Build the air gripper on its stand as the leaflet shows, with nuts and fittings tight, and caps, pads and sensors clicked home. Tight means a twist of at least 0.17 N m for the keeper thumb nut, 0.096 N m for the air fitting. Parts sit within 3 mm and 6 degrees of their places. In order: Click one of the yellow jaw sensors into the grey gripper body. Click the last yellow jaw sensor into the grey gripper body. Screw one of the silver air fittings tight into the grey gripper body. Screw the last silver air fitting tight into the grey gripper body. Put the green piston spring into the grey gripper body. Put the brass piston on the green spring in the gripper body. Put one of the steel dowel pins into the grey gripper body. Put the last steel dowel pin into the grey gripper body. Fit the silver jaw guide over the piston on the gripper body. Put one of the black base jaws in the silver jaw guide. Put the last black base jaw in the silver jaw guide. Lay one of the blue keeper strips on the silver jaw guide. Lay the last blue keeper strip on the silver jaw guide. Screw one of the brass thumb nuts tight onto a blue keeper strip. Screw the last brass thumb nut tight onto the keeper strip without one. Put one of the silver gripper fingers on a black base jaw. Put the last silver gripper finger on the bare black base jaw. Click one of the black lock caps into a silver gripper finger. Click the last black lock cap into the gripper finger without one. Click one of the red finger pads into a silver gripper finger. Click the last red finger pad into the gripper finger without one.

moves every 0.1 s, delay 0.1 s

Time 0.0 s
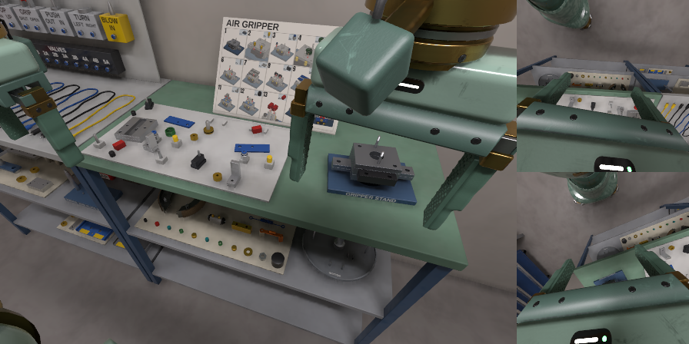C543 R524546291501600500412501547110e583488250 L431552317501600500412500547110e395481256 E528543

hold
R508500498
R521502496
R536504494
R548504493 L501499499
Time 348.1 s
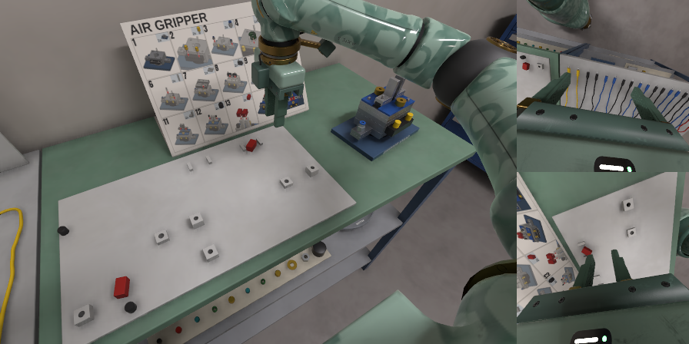C549 R504585358500600500539500408031e571544335 L389552223500600501412500452110e419479158 E471549

R449509480500504500500
R449510480500504501500
R450510481500504501500
R450510481500504501500e454506498
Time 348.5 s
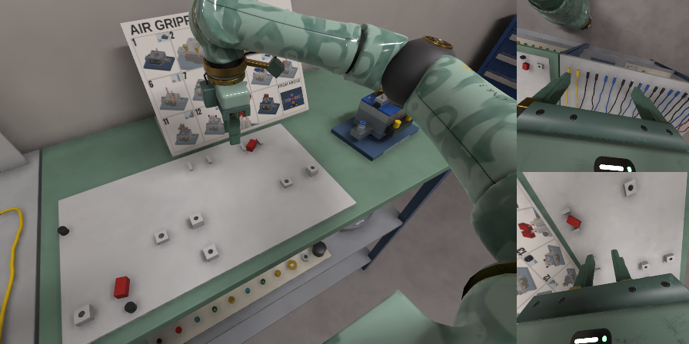C549 R482589350501600500533500406031e552545337 L389552223500600501412500452110e419479159 E471549

R450509480500504501500e453506495
R449510480500504501500e452506491
R449509481500504500500e452504487
R450511481500504500500e452505483
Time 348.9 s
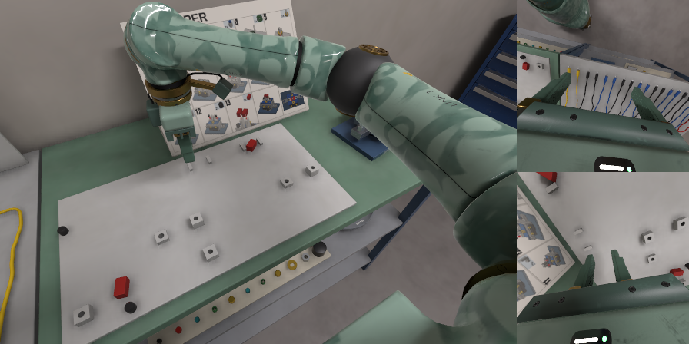C549 R460593341501600499527499404031e531547333 L389552223500600501412500452110e419479158 E471549

R456515483501504501500
R465519486501503501500
R479522492
R492521498
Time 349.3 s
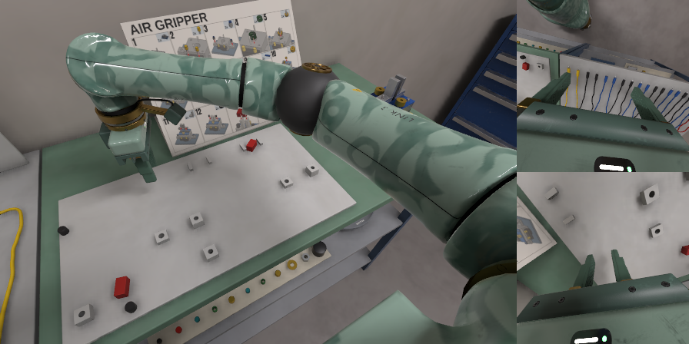C549 R445601335501600500523500403031e516550326 L389552223500600501412500452110e419479159 E471549

R499513501
R501504501500500501500
R501500500
hold
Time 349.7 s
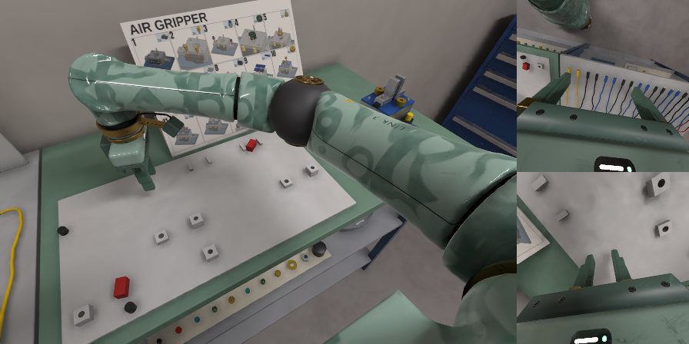C549 R445604335500600500523500403031e516552325 L389552223500600501412500452110e419479159 E471549

B500500501
B500502510
B501505526
B502508544
B502511556
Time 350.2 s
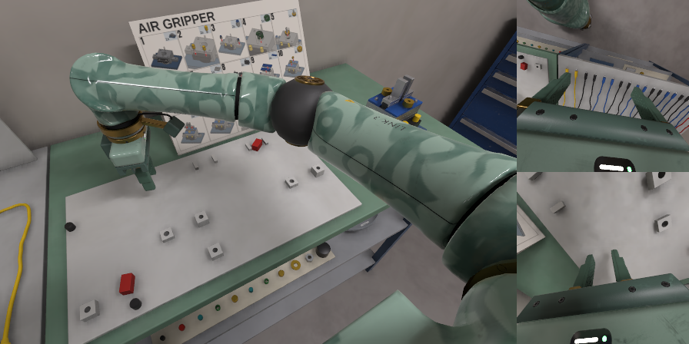C549 R444604335500600500523500403031e513553325 L389552223500600501412500452110e419479156 E471549

B502512560
B502511559
B502509550
B501507534
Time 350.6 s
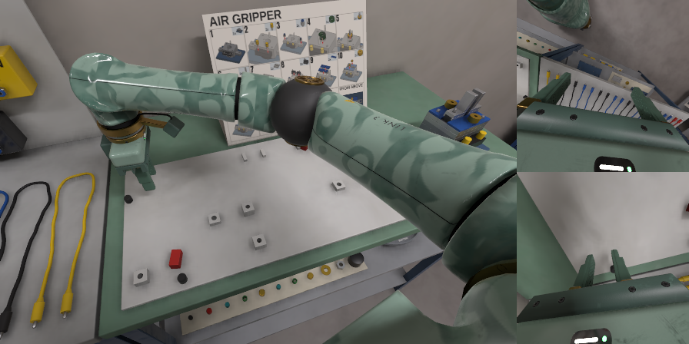C549 R445604335500600500523500403031e514553325 L389552223500600501412501452110e419479157 E471549

B500503516
hold
hold
hold
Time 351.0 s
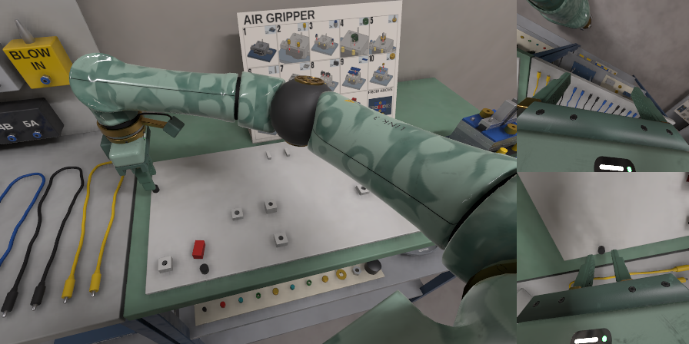C549 R445604335500600500523500403031e516552325 L389552223500600501412501452110e418479158 E471549

R499500499
hold
hold
R502508501
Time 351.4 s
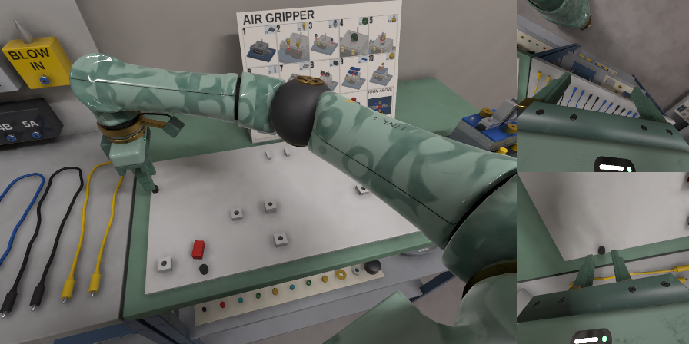C549 R445605335500600500523500403031e516553325 L389552223500600501412500452110e419479159 E471549

R503516502
R502518502500501500500
R501515501
R501508500
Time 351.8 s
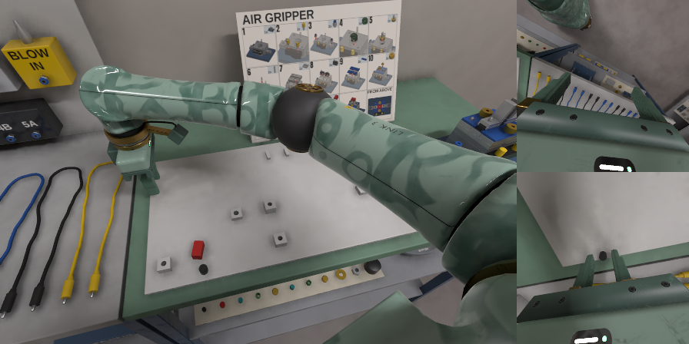C549 R445611336500600500523500403031e517556325 L389552223500600501412500452110e419479158 E471549

hold
hold
R500500500500500500469
hold
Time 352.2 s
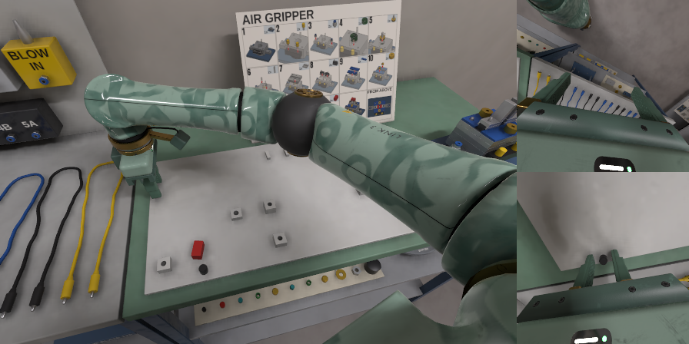C549 R445612336500600500522500403013e517557325 L389552223500600501412500452110e419479158 E471549

hold
hold
R501497499
R502487500
R507476501
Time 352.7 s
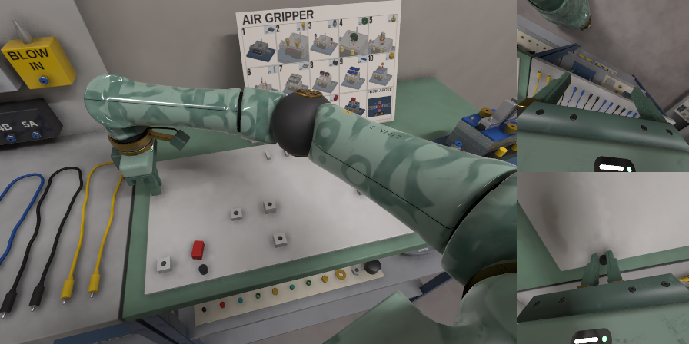C549 R446611336500600500523500403014e517556325 L389552223500600501412500452110e419479158 E471549

R521473503
R535475505500499500500
R546482507
R552487508499499499500
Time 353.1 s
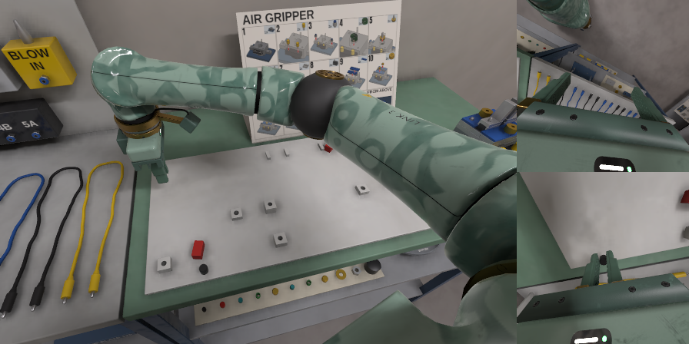C549 R456601338499600501523501403014e531551332 L389552223500600501412501452110e419479158 E471549

R555491508499499499500
R555491508499499499500
R555491509499499499500
R555490509499499499500
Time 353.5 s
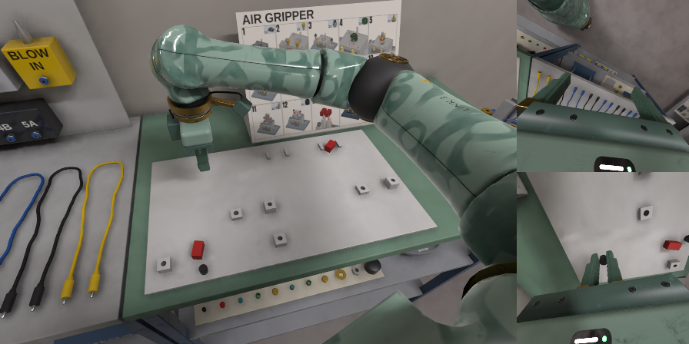C549 R479597341499600501525501403014e554549336 L389552223500600501412501452110e419479158 E471549

R555490509500499499500
R554490509500498499500
R555491508e549497490
R555491508
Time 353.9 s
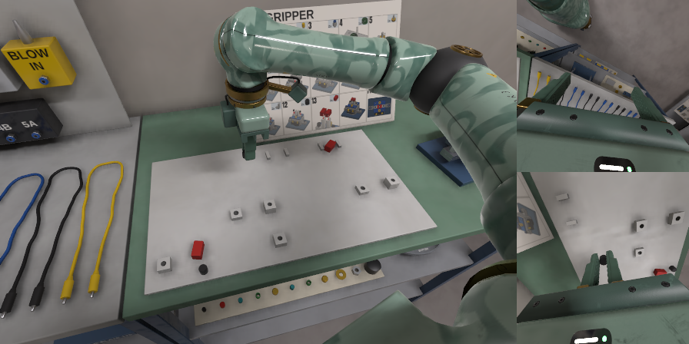C549 R502592345500600501527501404014e576546334 L389552223500600501412501452110e419479158 E471549

R555491509500499500500
R555490509
R554491508499499499500
R554491509499499499500
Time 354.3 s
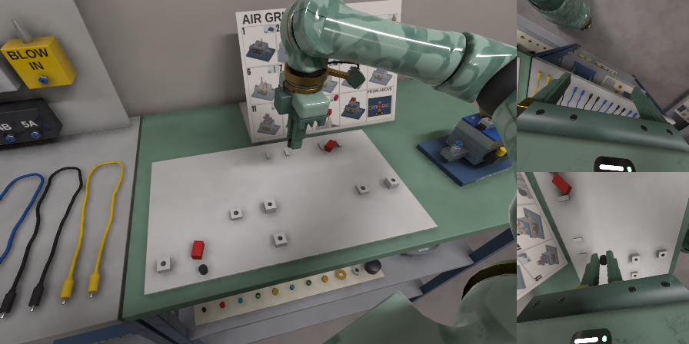C549 R525588349499600501528501404014e595544325 L389552223500600501412501452110e419479158 E471549

R554491509
R555491509500499500500
R555490508
R554490508500499499500
